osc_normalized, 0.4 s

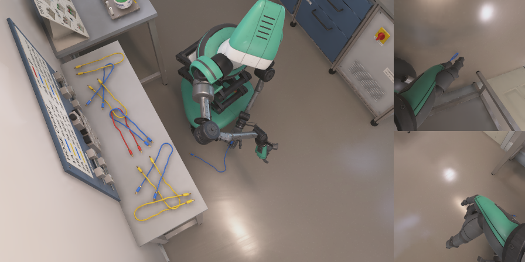R 607 -110 531, 29 64 -71, 28 -77 -57, 71, tips 15 -12 123, 16 106 123, 6 44 75, -10 40 66, -21 39 60. L 378 -175 259, 38 -92 7, -3 7 100, 0, tips 64 -96 80, 23 -81 105, 5 -84 111, -13 -78 105, -32 -69 92. Base. Camera 751 -737 2209, -29 22 -93, 64 77 -2

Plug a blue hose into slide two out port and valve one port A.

[0.000, 0.000, 0.000, 0.000, 0.000, 0.000, -0.50, 0.000, 0.000, 0.000, 0.000, 0.000, 0.000, 0.000, 0.000, 0.000, 0.000, 0.000, 0.000, 0.000, 0.000, 0.000, 0.000, 0.000, 0.000, 0.000, 0.000, 0.000, 1.00, 0.000, 0.000, 0.000, 0.000, 0.000, 0.000, 0.000, 0.000, 0.000, -0.003, 0.002, 0.006, 0.000, 0.000, 0.000, 0.000, 0.000, 0.000]
